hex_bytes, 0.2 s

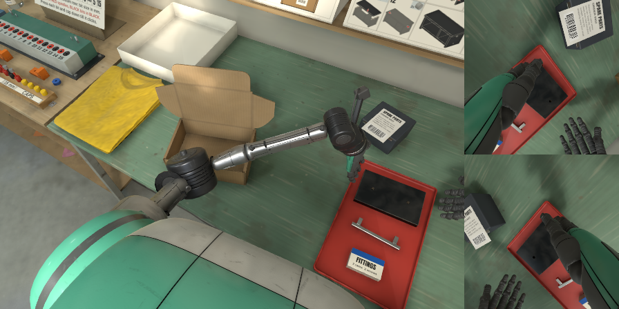R 436 673 358, -73 36 58, 49 87 8, 29, tips 56 104 74, 27 143 97, 4 153 103, -18 145 98, -40 123 85. L 347 672 403, 87 36 -32, 19 -87 -45, 30, tips 56 -104 74, 27 -143 97, 4 -154 102, -18 -145 98, -40 -123 85. Base. Camera 838, -5 83 56, 100 6 0

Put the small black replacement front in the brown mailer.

7A591989B800800800B1C81C7F88018008008008008008008008008008008008007A86F78BD800800800B0F800800800800800800800800800800800800800800800800800800
